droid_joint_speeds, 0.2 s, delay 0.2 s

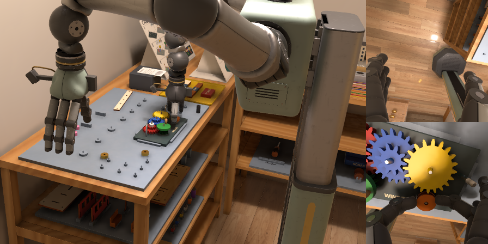R joints 94 65 -124 123 -63 -16 -137, 373 -330 39, 0 -1 -100, 18 -98 1, 26, tips 0 -25 129, 23 89 139, 0 20 130, -23 88 140. L joints 151 59 -142 114 -83 26 -137, 447 392 326, 0 0 -100, 0 -100 0, 126, tips 0 76 145, 23 -74 147, 0 -74 147, -23 -74 147. Torso joints 792. Base. Camera 48 1259 806, 16 -89 -43, -98 -21 6

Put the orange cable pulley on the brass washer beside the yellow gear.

[-0.05, -0.03, -0.01, -0.06, 0.05, -0.02, -0.03, 0.91, 0.000, 0.000, 0.000, 0.000, 0.000, 0.000, 0.000, 0.000, 0.000, 0.000, 0.000, 0.000, 0.00, 0.00, 0.00, 0.00, 0.00, 0.00, 0.00, 0.00, 0.000, 0.000, 0.000, 0.000, 0.000, 0.000, 0.000, 0.000, 0.000, 0.000, 0.000, 0.000, 0.000, 0.000, 0.000, 0.00]
